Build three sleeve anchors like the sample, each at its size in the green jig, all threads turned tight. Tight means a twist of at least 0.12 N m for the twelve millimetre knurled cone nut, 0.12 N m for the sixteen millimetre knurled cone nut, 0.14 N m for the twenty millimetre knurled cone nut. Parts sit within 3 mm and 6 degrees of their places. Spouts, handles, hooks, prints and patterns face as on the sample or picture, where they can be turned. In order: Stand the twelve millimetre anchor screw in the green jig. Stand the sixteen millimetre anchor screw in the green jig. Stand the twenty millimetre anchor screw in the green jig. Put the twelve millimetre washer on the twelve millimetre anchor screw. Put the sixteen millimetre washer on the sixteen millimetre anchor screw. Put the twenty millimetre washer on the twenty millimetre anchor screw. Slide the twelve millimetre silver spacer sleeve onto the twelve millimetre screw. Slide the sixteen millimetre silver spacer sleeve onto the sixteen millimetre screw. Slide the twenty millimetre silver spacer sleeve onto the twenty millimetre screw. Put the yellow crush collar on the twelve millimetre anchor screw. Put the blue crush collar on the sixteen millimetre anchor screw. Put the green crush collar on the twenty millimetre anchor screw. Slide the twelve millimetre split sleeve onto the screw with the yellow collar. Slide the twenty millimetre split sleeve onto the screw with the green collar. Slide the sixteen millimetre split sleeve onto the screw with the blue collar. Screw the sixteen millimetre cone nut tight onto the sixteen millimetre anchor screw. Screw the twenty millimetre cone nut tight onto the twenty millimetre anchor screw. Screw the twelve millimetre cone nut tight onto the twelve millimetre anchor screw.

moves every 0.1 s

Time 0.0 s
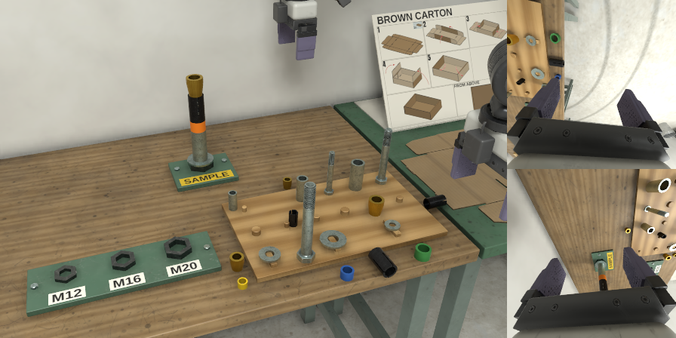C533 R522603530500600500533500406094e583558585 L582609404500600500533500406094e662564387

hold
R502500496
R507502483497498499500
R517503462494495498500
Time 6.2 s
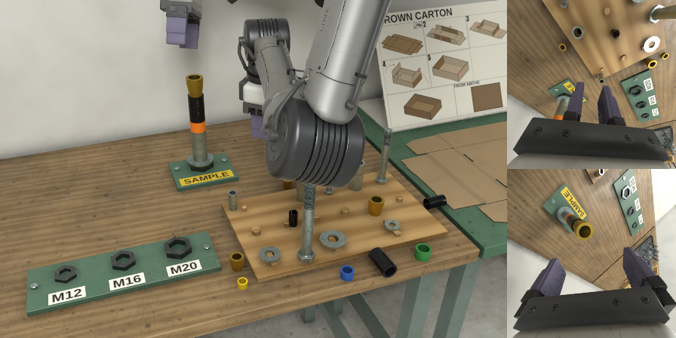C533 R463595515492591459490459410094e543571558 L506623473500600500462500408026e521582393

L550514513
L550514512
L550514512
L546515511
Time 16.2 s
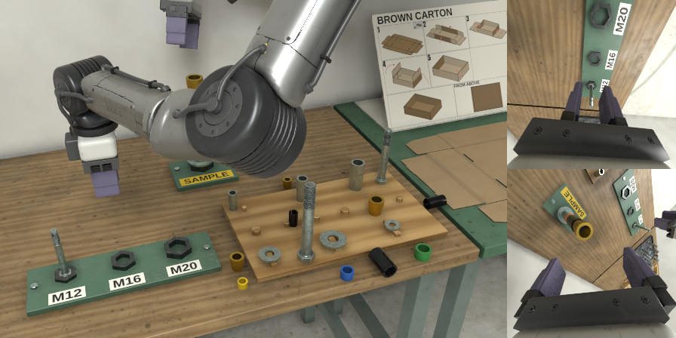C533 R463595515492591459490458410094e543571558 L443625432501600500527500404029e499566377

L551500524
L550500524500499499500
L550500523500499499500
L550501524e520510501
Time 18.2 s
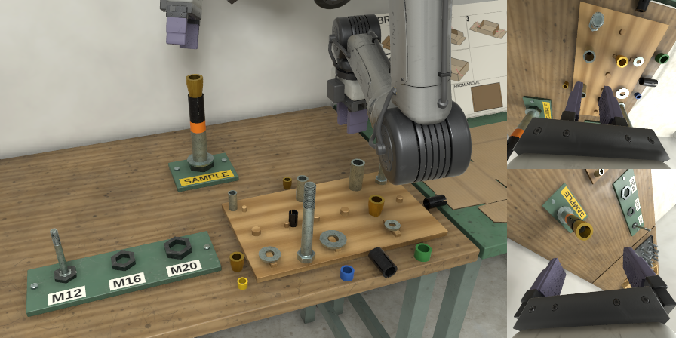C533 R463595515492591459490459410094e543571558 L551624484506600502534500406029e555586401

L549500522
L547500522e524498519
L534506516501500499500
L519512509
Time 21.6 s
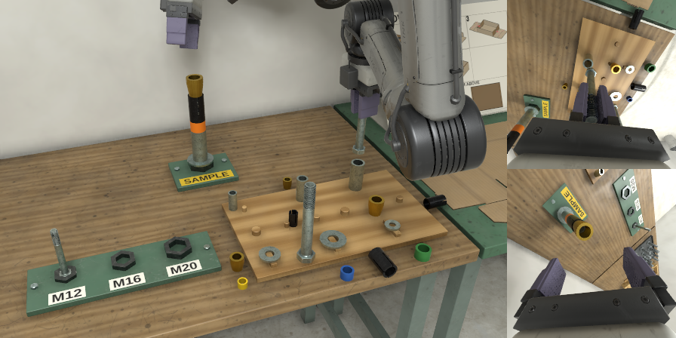C533 R463595515492591459490459410094e543571558 L554618485507600503539500408015e560585403

L451505477500492501500e480499479
L451505476500492501500e480499480
L451505476500491500500e480498481
L451505477500491500500e480497482
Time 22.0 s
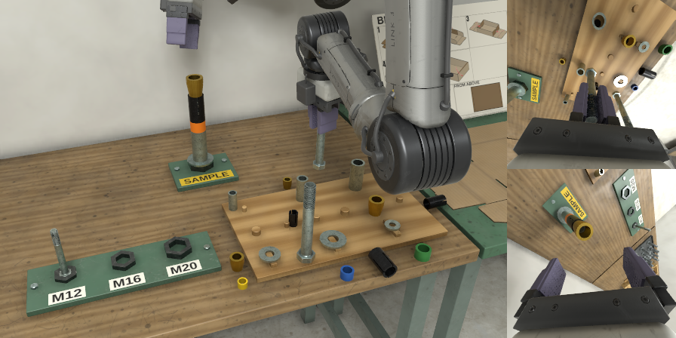C533 R463595515492591459490459410094e543572558 L530621473507600504552500415015e552585394

L451505477500492501500e480496484
L452505477500492501500e480496485
L452505476500491500500e480496487
L451505476500491500500e480495488
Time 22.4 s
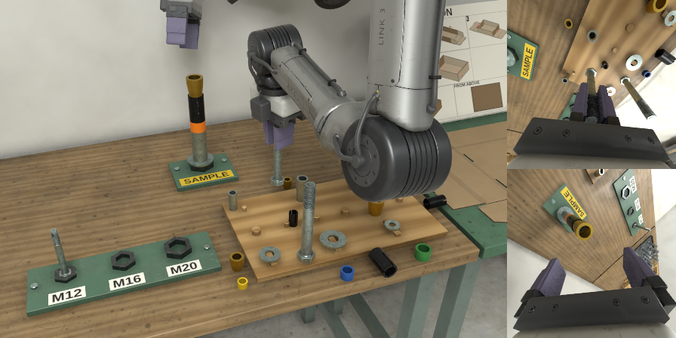C533 R463595515492591459490459410094e543572558 L509623463506600505563500422015e543583388

L451505476499492501500
L451505477499492501500
L451505477500491500500
L451504477500491500500
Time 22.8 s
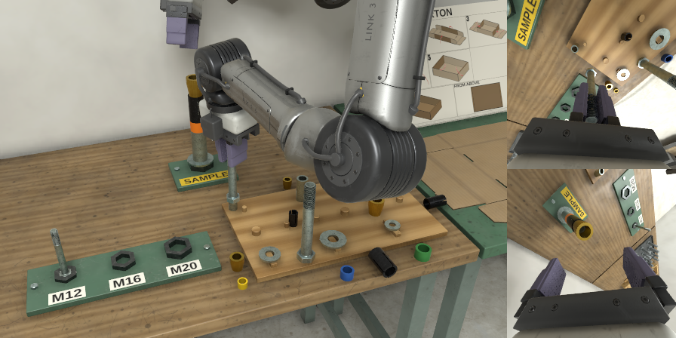C533 R463595515492591459490459410094e543571558 L488626452505600505572500431015e535581384

L451504476500491501500
L451505477500492501500
L452505476500492500500
L451504476500491500500e474494499
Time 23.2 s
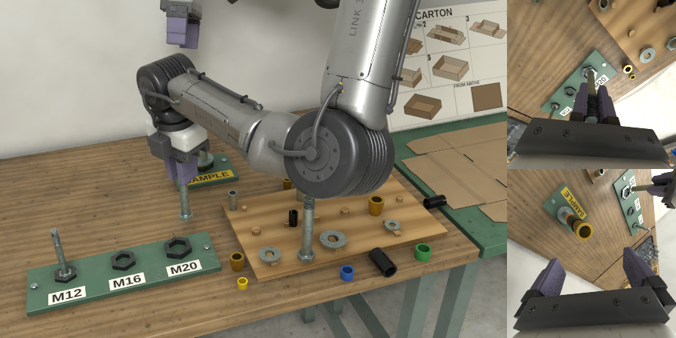C533 R463595515492591459490459410094e543571558 L470628443504600506579500439015e526579383

L451504476500491500500
L451504477500492501500
L454505478499493501500
L463508482499496500500
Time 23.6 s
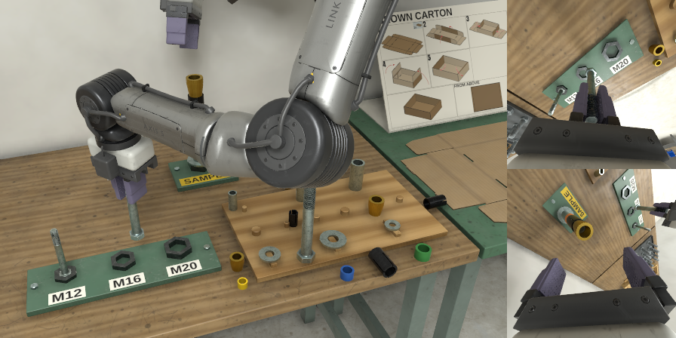C533 R463595515492591459490459410094e543571558 L447631432504600506587500450015e515577384

L474511487
L487514493
L496516498
L500511501
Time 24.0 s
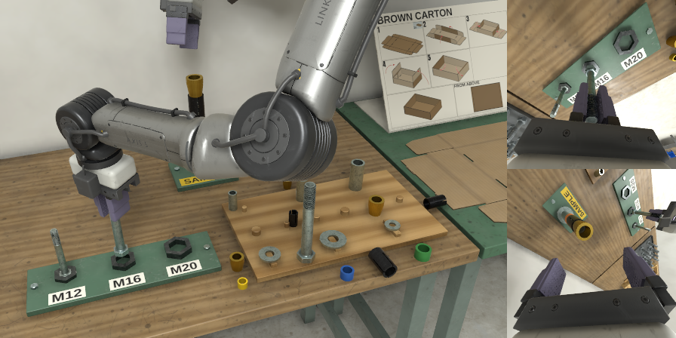C533 R463595515492591459490459410094e543571558 L442636429504600506587500450015e510576387

L500504501
L499501500
hold
L500500500
hold
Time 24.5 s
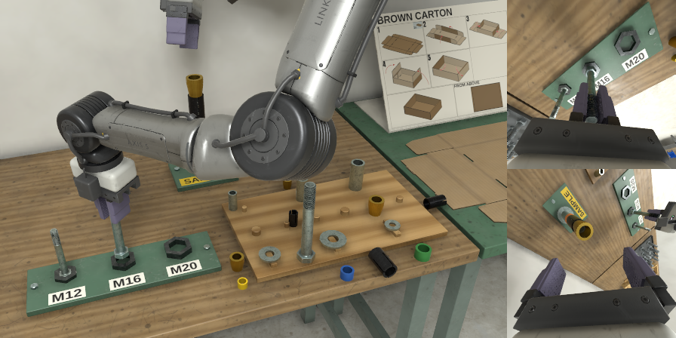C533 R463595515492591459490459410094e543571558 L442638429504600506587500450015e510577388

hold
L501502499501497500500
L501505499501495500500
L500507499501496500500
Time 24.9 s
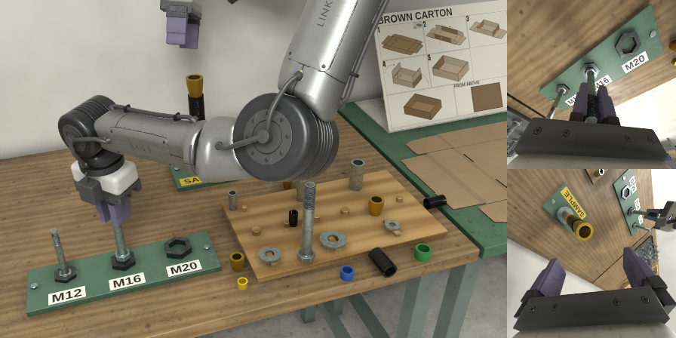C533 R463595515492591459490459410094e543571558 L442640429504600507589500454015e511577388

L499505500500499500500
L499503500500503500500
L500501500500505500500
L500500500500506500500
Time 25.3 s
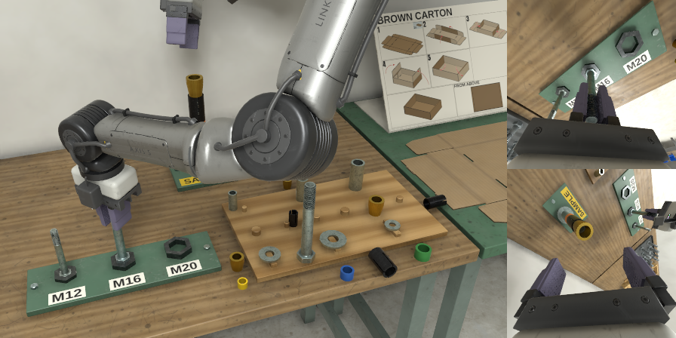C533 R463595515492591459490459410094e543571558 L442641429504600507587500450015e510577388

L500500500500507500500
hold
hold
hold
L500501500
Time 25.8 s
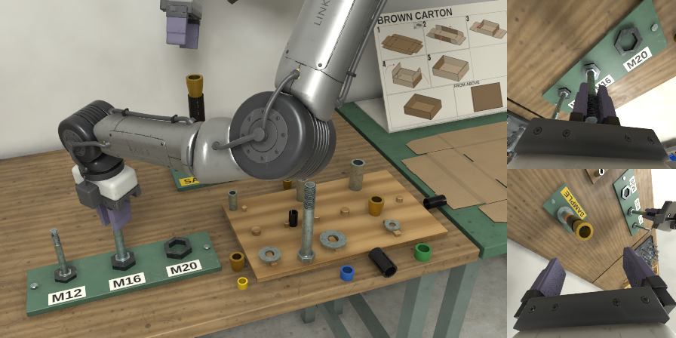C533 R463595515492591459490459410094e543571558 L442641429504600507584500446015e510577388

L500504500500500500511
hold
L500501500
hold
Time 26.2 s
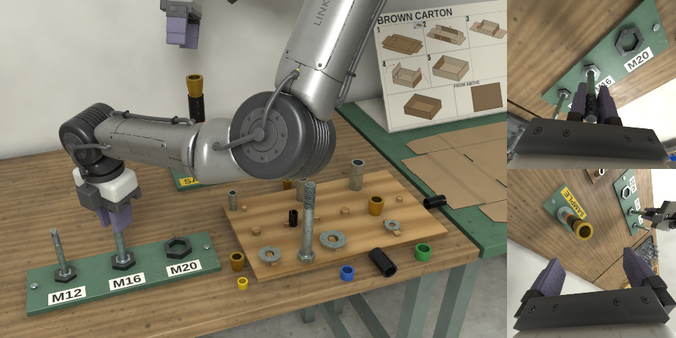C533 R463595515492591459490459410094e543571558 L442642429504600507584500446024e510577388

hold
hold
hold
hold
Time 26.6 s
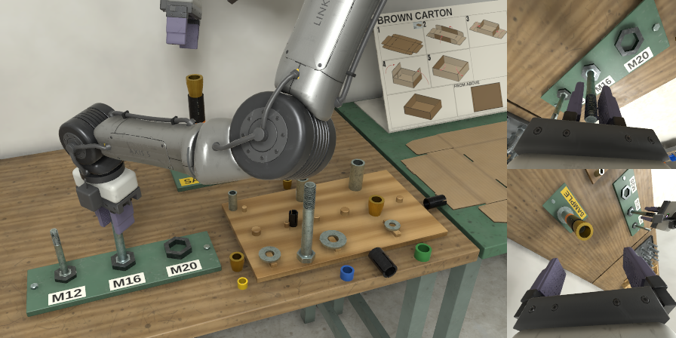C533 R463595515492591459490459410094e543571558 L442642429504600507584500446026e510577388

hold
hold
hold
hold
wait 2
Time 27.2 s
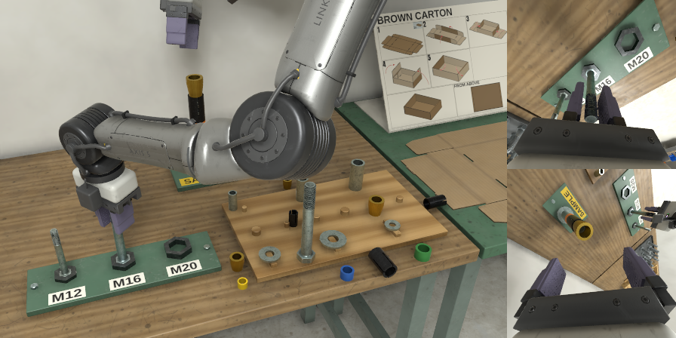C533 R463595515492591459490459410094e543571558 L442642429504600507584500446026e510577388

L500489500
L500477500
L501463499
L505456500e500493483
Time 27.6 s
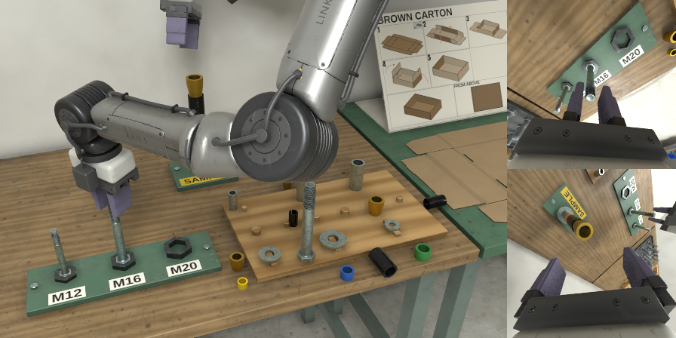C533 R463595515492591459490459410094e543571558 L442630429504600507584501446026e510576385

L520461501
L537473501500500499508
L550486501
L553494501501500499500
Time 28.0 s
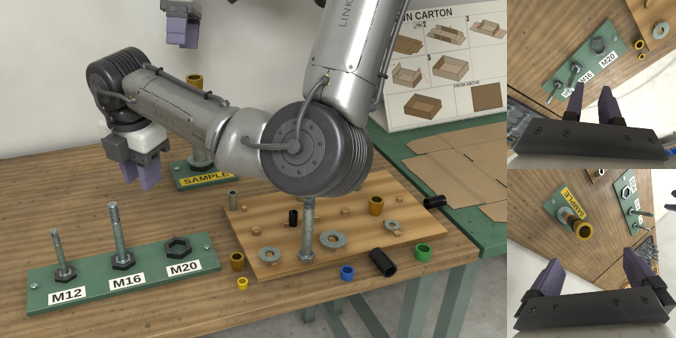C533 R463595515492591459490458410094e543572558 L458620430504600507584500446031e519575377

L554497502502500499500
L554498502
L554498502501500498500
L554497502e536493485
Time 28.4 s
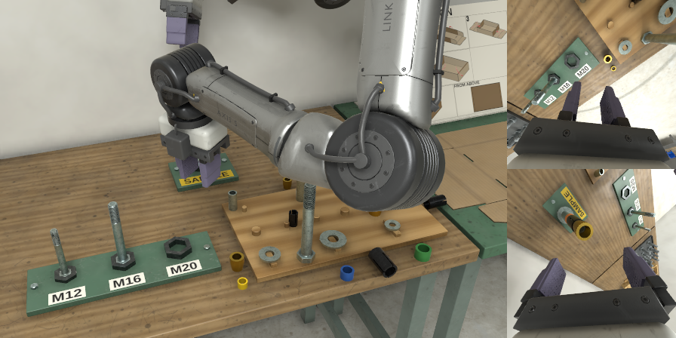C533 R463595515492591459490458410094e543571558 L482619431506599509584500446034e536574370

L553497501501500499500
L553497501
L554498502501500499500
L553498502502500499500
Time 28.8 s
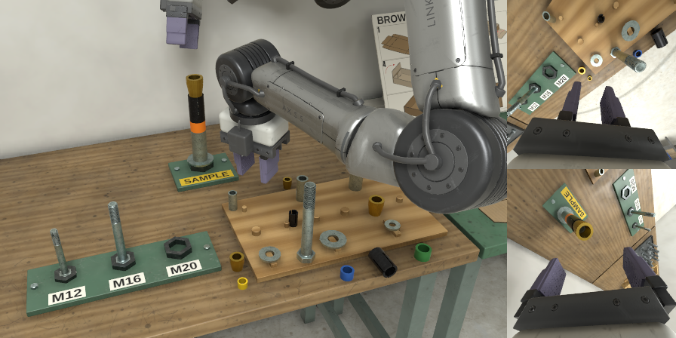C533 R463595515492591459490459410094e543571558 L505617431506599510584500446034e553570365

L552497501
L549498501501500499500
L536505501e523489494
L520512501e511495497
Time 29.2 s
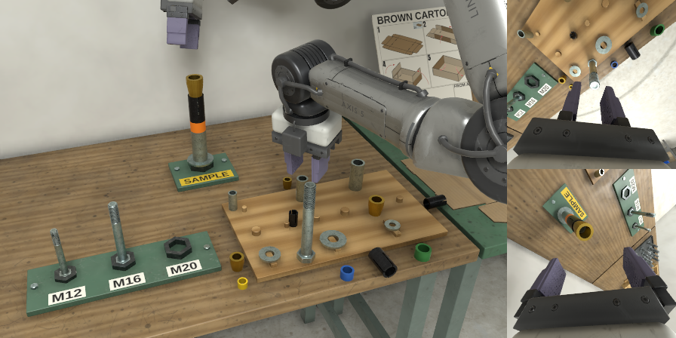C533 R463595515492591459490459410094e543571558 L523618432507599512584500446034e568564361

L507509500e504498500
L502503500e502499501
hold
hold
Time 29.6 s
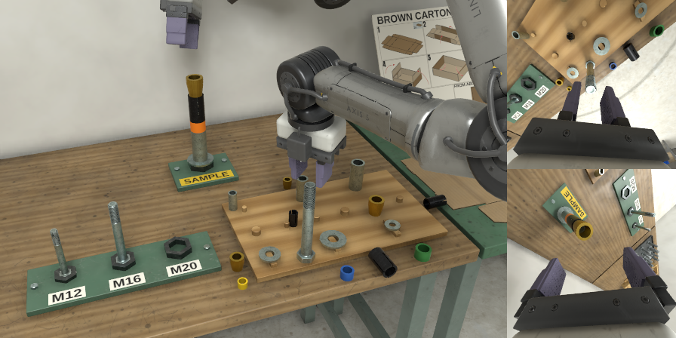C533 R463595515492591459490459410094e543572558 L524620432507599512584500446034e569563361

L501509501
L502519502
L502526502
L501528500
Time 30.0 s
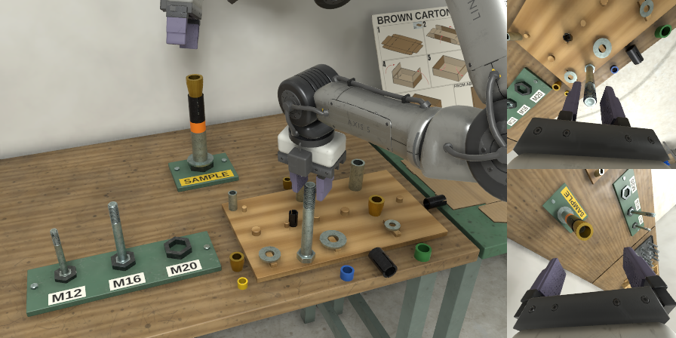C533 R463595515492591459490459410094e543572558 L525629433507599512584500446034e570565363

L500525499
L500519500
L499511501
hold
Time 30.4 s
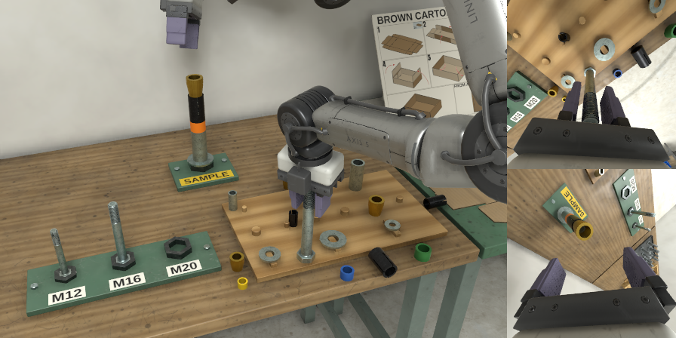C533 R463595515492591459490459410094e543572558 L525636433507599512584500446034e570566365

L500500499
L501500499500500500476
L500500500
hold
hold
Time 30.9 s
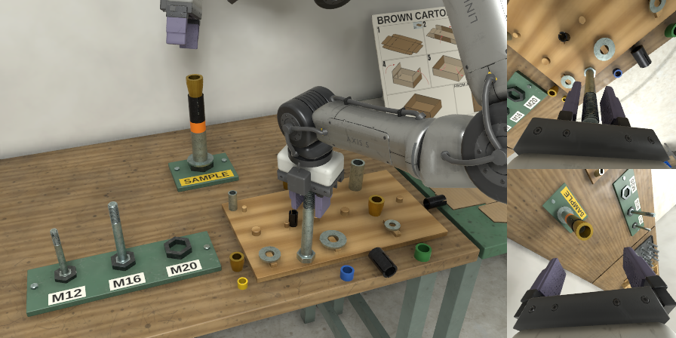C533 R463595515492591459490459410094e543572558 L525636432507599512584500446034e570566365

hold
hold
hold
hold
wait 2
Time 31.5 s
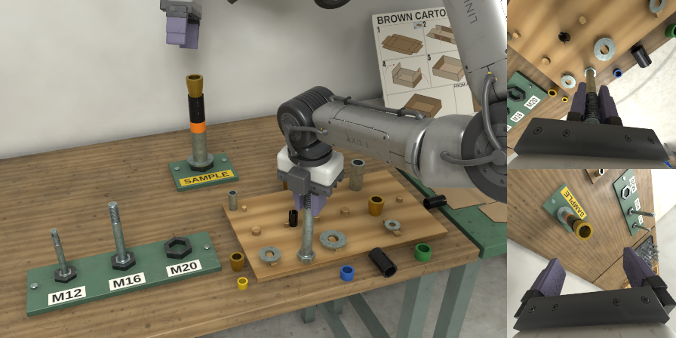C533 R463595515492591459490459410094e543572558 L525636432507599512584500446019e570566365

L501489500
L499478500
L489467501e490498493
L478462502500498500500
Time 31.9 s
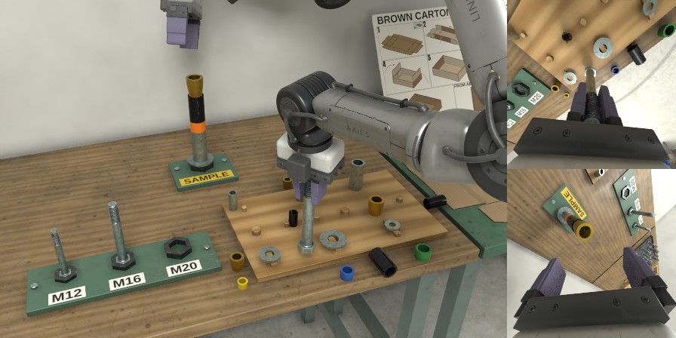C533 R463595515492591459490459410094e543572558 L524630432507599512584500446019e569566364

L465472504500491500500
L457489505500485500500
L454499506500482500500
L454501505500482500500e479519523
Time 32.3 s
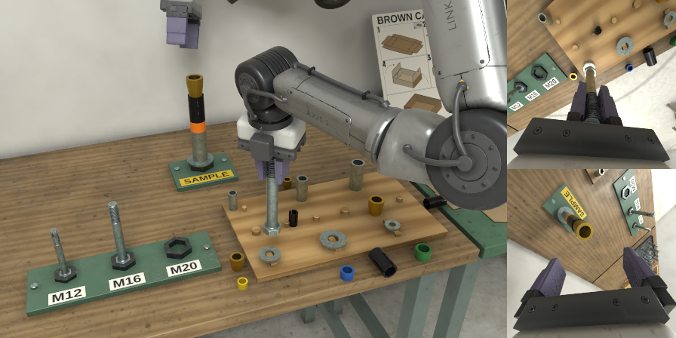C533 R463595515492591459490459410094e543572558 L506621434506599513593499463019e561572370

L454501505500482501500e477517523
L454501505500482501500e477517525
L453502505500481500500e476516527
L454502505500481500500e475514527
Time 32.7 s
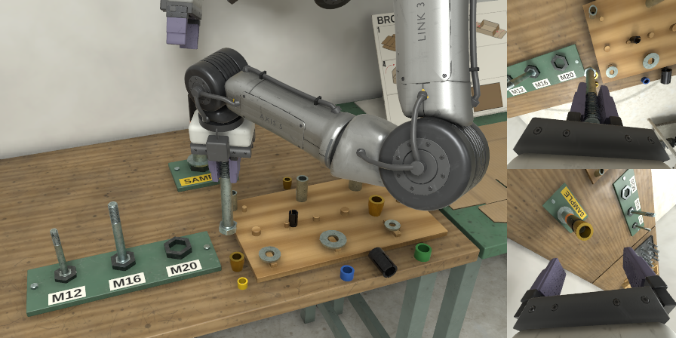C533 R463595515492591459490459410094e543572558 L486622436502599514599499490019e551580381

L454501505500482501500e474512526
L456502505500483501500e473510525
L463505503500488500500
L473509503500494500500
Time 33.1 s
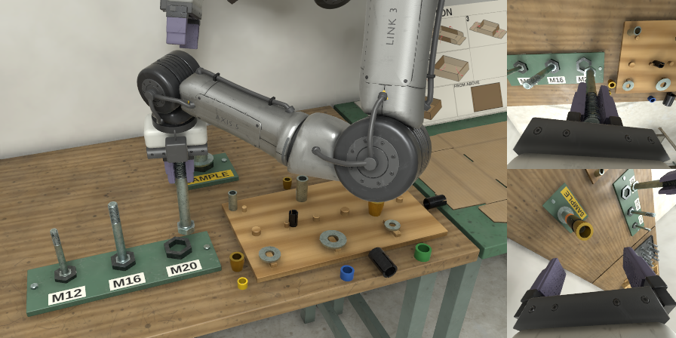C533 R463595515492591459490459410094e543571558 L468624438499599514599500514019e539584391

L486513501
L495515500500499501500
L500510499
L501504499
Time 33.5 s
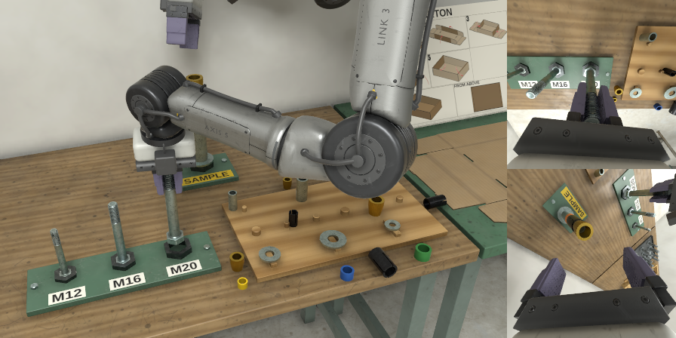C533 R463595515492591459490459410094e543571558 L464630439498599514599500516019e537585394

L500500500
L500500500
hold
hold
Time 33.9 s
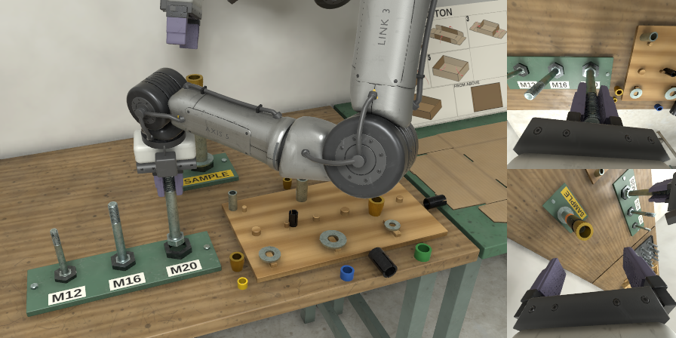C533 R463595515492591459490459410094e543571558 L464631438497599514599500516019e538585394

hold
L500502501500497500500
L500505501500495500500
L501505501
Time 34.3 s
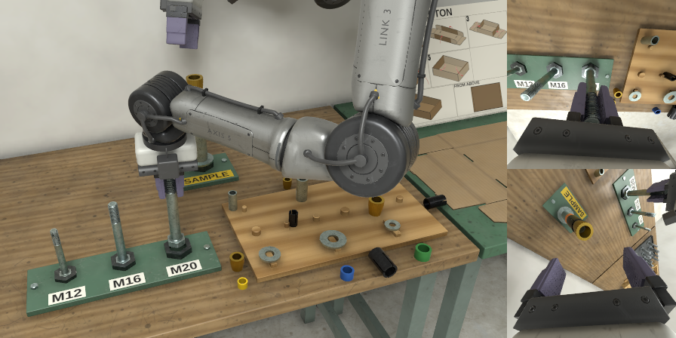C533 R463595515492591459490459410094e543571558 L464632439497599514598500520019e538585395

L500504499
L500502499499502500500
L500502499499505500500
L500502500500507500500
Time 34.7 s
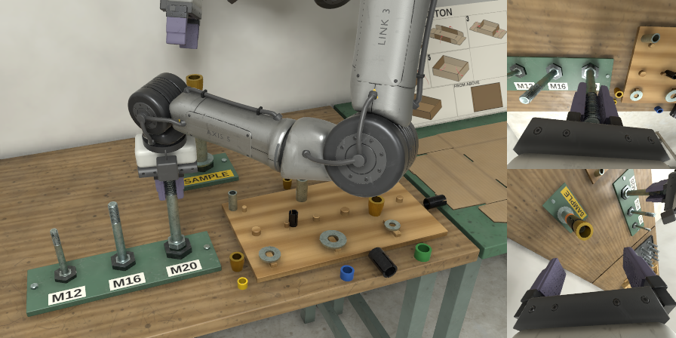C533 R463595515492591459490459410094e543571558 L464633439498599514599500516019e538585395

L501502499500507500500
hold
L501502500499502500500
hold
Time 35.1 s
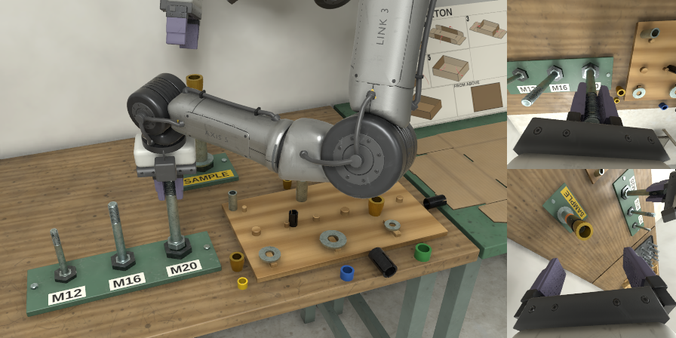C533 R463595515492591459490459410094e543571558 L464633439498599514599500511019e537585393

hold
L501499500500497500500
L501496500500494500500
L500496500500488500500
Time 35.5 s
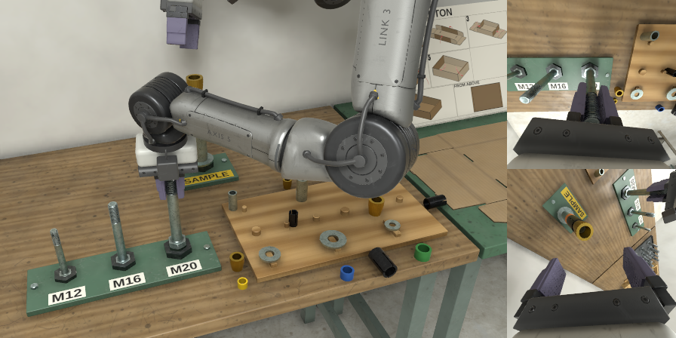C533 R463595515492591459490459410094e543572558 L465632439497599514599500517019e538585394

L498498500500485500500e505502508
L499501500500490500500
L500503500500498500500
L500502500500507500500
